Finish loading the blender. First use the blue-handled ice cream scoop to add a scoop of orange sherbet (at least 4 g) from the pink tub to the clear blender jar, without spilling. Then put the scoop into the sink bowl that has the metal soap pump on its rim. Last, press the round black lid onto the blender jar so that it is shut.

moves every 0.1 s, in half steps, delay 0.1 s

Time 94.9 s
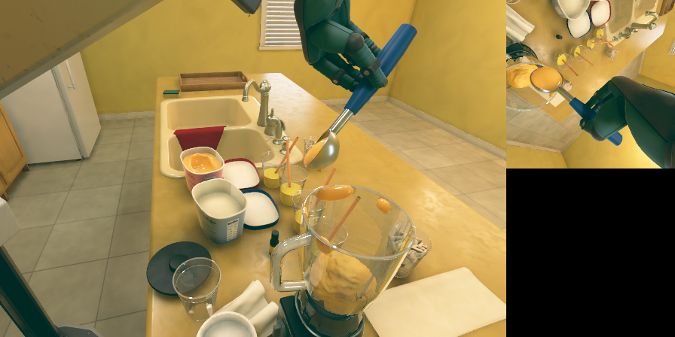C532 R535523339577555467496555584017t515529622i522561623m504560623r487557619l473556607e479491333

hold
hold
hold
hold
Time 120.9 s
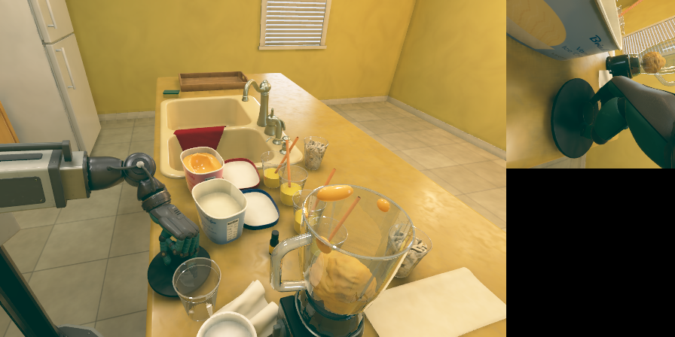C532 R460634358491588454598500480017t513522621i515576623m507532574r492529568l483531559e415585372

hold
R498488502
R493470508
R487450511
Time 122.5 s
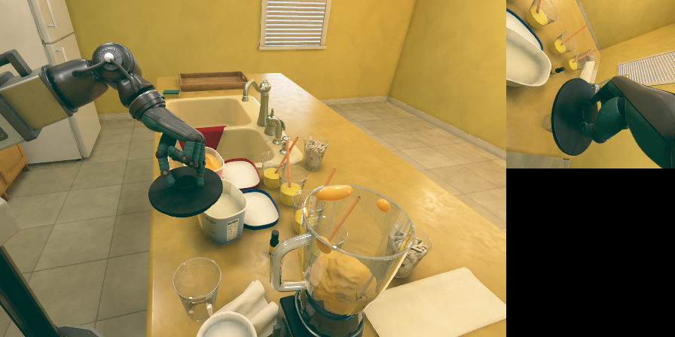C532 R471575358503588453600501507016t514523622i516575623m507533573r492529566l483531558e420537367

R572426451500488500500
R574430447500490500500
R578434447500490498500
R582444446500490498500
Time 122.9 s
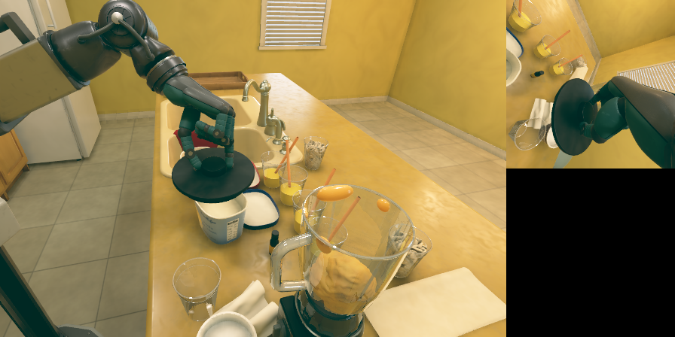C532 R486558348507588454599501517016t514523622i516575623m507533573r492529566l483531558e434523357

R588456446500492498500
R594474446500492498500
R600488447500492498500
R600500447
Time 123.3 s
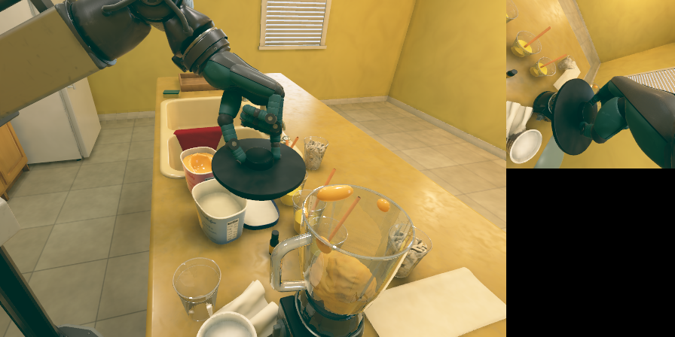C532 R502549338510588455597500522016t514523622i516575623m507533573r492529566l483531558e451514347

R600506451500496500500
R593510456
R585510458500498498500
R564510468t499507498i500493499
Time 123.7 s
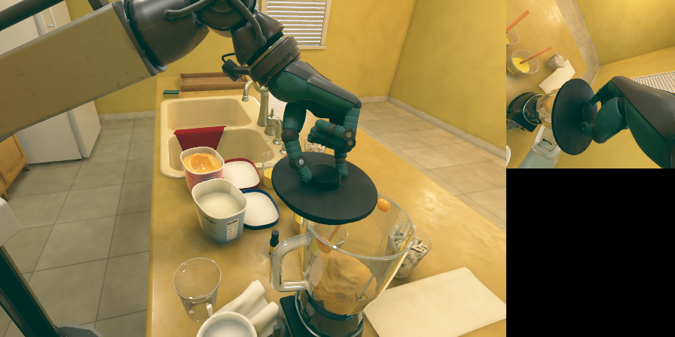C532 R526549327511589455596501526016t514523622i516575623m507533573r492529566l483531558e471513337

R544508477
R521504487
Rt501505499i501496500m500500501r500500499l501500502
Rm500500503r499500501l501500503
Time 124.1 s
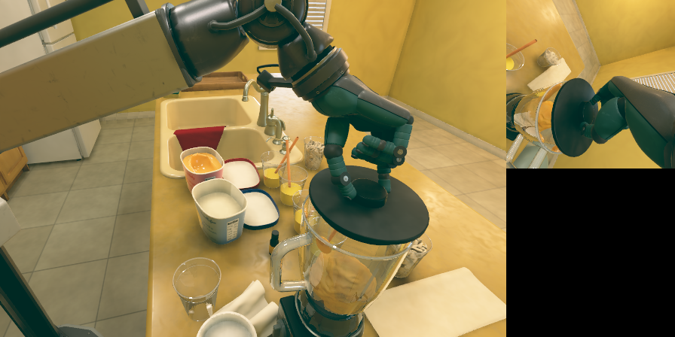C532 R536551322512589455596500527016t513523622i515575623m507533573r492529566l483531558e481514333

Rm500500504r499500502l500500504
Rt501504499m500501504
Rr500500501l500501503
hold
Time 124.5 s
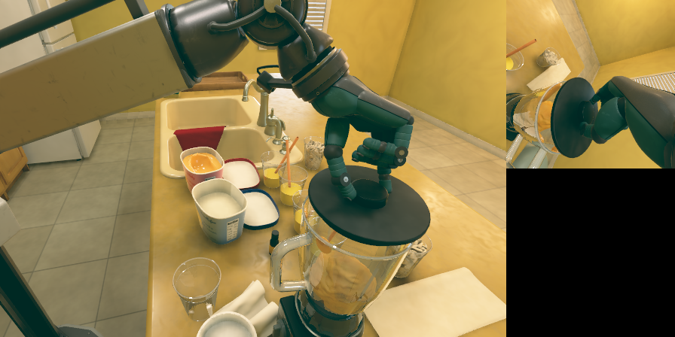C532 R536551322513588455596500527017t513523622i516576623m507533576r492529569l483531561e481514333

hold
hold
R496508500496500498500
R492518501494498496500
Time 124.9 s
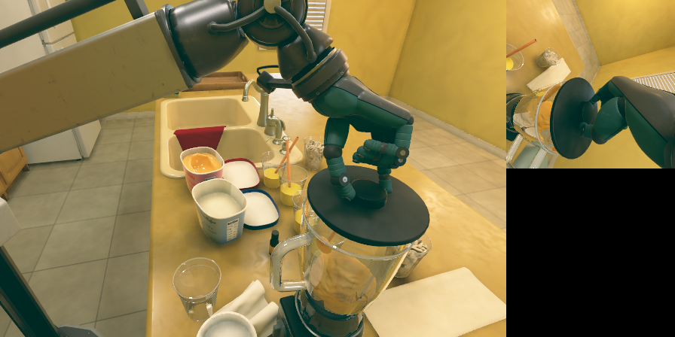C532 R536551322513588455596500527018t514521622i516576623m507534577r492529570l482531562e481514333

R492522499
R496522498498500498500
R498522498
R500522498
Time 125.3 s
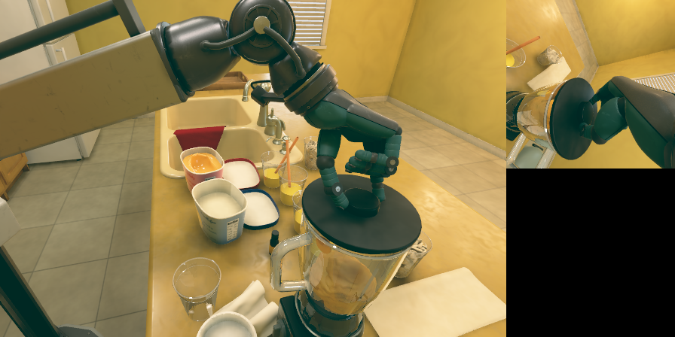C532 R535555322515587452596499527019t514521622i516576623m507534577r492529570l482531562e478519334

R500522498
R500522496
R502522494
R502520494
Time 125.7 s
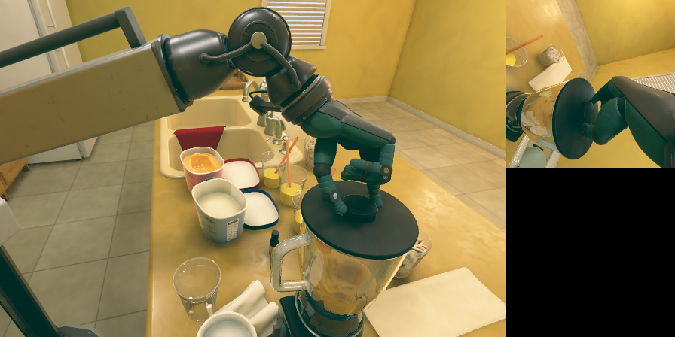C532 R534558323515586452596498527018t511523621i515578623m507534577r492529570l482531562e478522335

Rt505505500i501492499l501500501
Rt506506500i502491499m500500499r500500498l501500500
Rt506507500i502490500m500499498r500500497l501500499
Rm500499497l501500498
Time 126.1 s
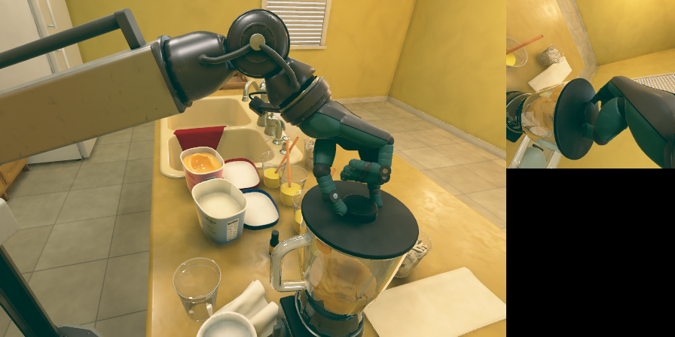C532 R534558323515586452596498527018t509523621i514578623m507534577r492529570l483531562e478522335

Rm500499497r500500496
Rl501500499
Rm500500498r500500497
R503524492
